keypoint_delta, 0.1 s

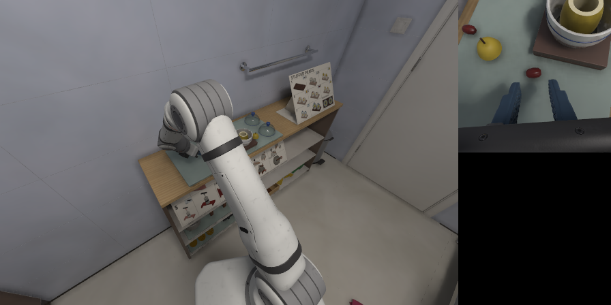R -149 606 623, 35 78 51, 82 0 -57, 34. Camera 1472, 0 70 72, 100 0 0

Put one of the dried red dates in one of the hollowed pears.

R503502503499500501499500502
